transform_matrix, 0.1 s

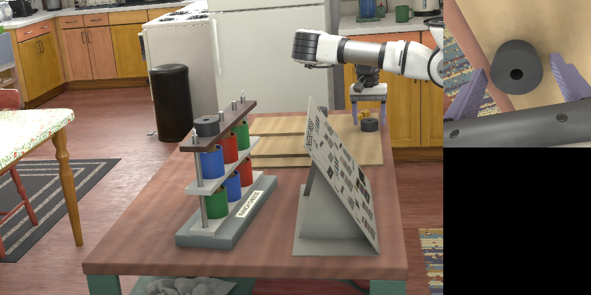R 433 -417 896, 0 0 -100, 99 -14 0, 74. Base. Camera 457 1574 1501, 22 -92 -31, -98 -20 -10
matrix: 0.145 0.989 0.002 0.433 0.989 -0.145 0.001 -0.417 0.001 0.002 -1.000 0.896; gripper: 0.074
base: 0.000 0.000 0.000

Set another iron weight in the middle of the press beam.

matrix: 0.145 0.989 0.002 0.433 0.989 -0.145 -0.001 -0.417 0.000 0.002 -1.000 0.888
